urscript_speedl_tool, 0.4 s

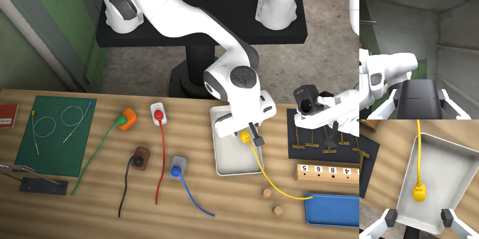R 142 969 379, 12 98 -13, -93 7 -36, 70. L 297 779 366, -86 -51 6, 51 -86 -2, 49. Camera 1083, -8 92 40, 100 9 0

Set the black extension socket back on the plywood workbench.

speedl(in_tool([-0.001, 0.033, -0.135, 0.65, -0.14, 0.17]), a=5) # right
rq_move(32) # right
speedl(in_tool([0.000, -0.007, 0.008, 0.00, 0.00, 0.00]), a=5) # left
rq_move(131) # left
